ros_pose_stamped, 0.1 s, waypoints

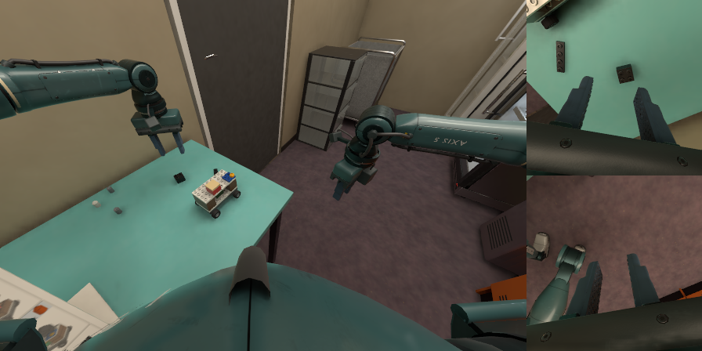R 410 -242 113, 0 -1 -100, 56 -83 1, 30. L 562 256 163, 0 0 -100, -14 99 0, 47. Base. Head -3 46. Camera 110 -4 500, 70 -4 -72, -5 -100 0
right_pose: {position: {x: 0.4097, y: -0.2422, z: 0.1129}, orientation: {x: 0.957, y: 0.291, z: -0.002, w: 0.004}}
right_gripper: {position: 0.0297}
left_pose: {position: {x: 0.5622, y: 0.2561, z: 0.1633}, orientation: {x: 0.072, y: -0.997, z: 0.001, w: 0.002}}
left_gripper: {position: 0.0469}
base: {forward: 0.0000, left: 0.0000, turn_left: 0.000}
head: {pan: -0.053, tilt: 0.798}

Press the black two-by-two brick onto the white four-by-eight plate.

right_pose: {position: {x: 0.4099, y: -0.2422, z: 0.1128}, orientation: {x: 0.956, y: 0.292, z: -0.004, w: 0.004}}
left_pose: {position: {x: 0.5803, y: 0.2790, z: 0.1230}, orientation: {x: 0.183, y: -0.983, z: -0.001, w: 0.003}}
head: {pan: -0.043, tilt: 0.799}
